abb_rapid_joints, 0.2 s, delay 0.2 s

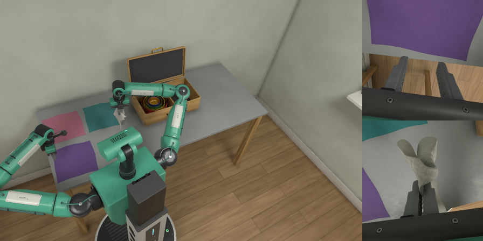R joints 125 45 -98 110 -62 97 -97, 493 -197 1017, 2 0 -100, -31 -95 -1, 3. L joints 111 55 -94 118 107 -95 -37, 484 241 918, 0 -1 -100, -98 20 0, 44. Torso joints 440. Base. Camera -577 311 2293, 48 -46 -75, -60 -79 11
T_ROB_R: MoveAbsJ [125.0,45.5,-97.9,109.9,-62.2,97.2,-97.4], vmax, fine, tool0;
T_ROB_R: g_MoveTo 3.4;
T_ROB_L: MoveAbsJ [110.6,54.6,-94.0,118.4,106.5,-95.1,-37.3], vmax, fine, tool0;
T_ROB_L: g_MoveTo 44.4;
Set_torso [440.4];
Set_base [0.0,0.0,0.0];

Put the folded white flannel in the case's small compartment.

T_ROB_R: MoveAbsJ [129.0,52.1,-99.0,107.4,-61.3,103.0,-94.2], vmax, fine, tool0;
T_ROB_R: g_MoveTo 0.0;
